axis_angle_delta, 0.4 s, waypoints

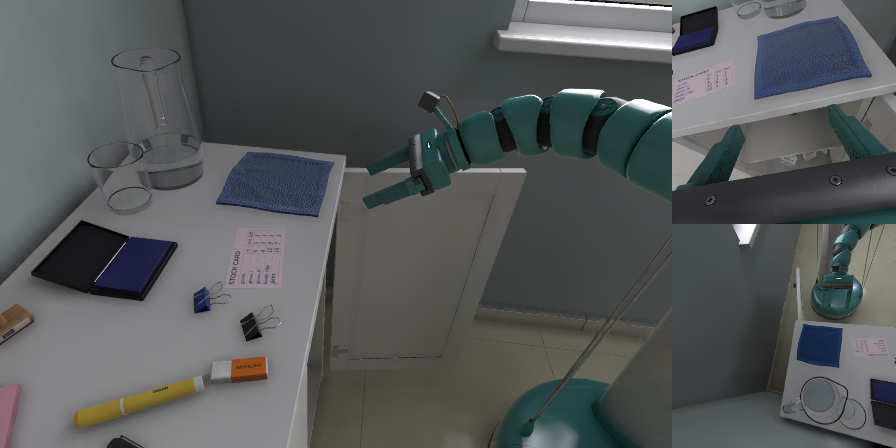R 418 -509 848, 64 -55 -53, -65 -76 0, 90. Camera 820 -60 1237, -46 -63 -62, -82 57 4

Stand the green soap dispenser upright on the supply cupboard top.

position: -0.1 0.0 -9.9; rotation: -1.00 0.03 0.00 0.4
